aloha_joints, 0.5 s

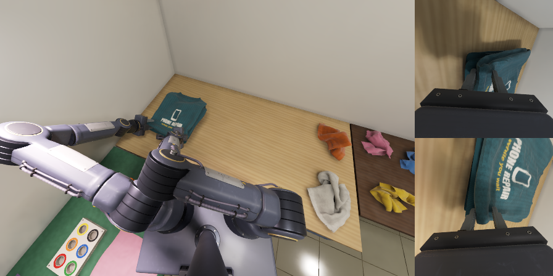R joints -80 86 -40 89 2 13 155, 453 177 825, 59 2 -81, 81 2 59, 36. L joints 63 51 34 101 -14 3 -149, 527 382 827, 63 -23 -74, 70 -25 67, 36. Torso joints 549. Base. Head 3 60. Camera 39 7 1545, 49 2 -87, 5 -100 0
[1.091, 0.884, 0.601, 1.767, -0.253, 0.049, -2.604, 0.33, -1.399, 1.507, -0.703, 1.553, 0.029, 0.222, 2.698, 0.33, 0.549, 0.000, 0.000, 0.000, 0.051, 1.052]

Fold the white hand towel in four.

[1.105, 0.830, 0.595, 1.805, -0.250, 0.067, -2.593, 0.33, -1.379, 1.435, -0.665, 1.568, 0.110, 0.262, 2.542, 0.33, 0.548, 0.000, 0.000, 0.000, 0.054, 1.052]
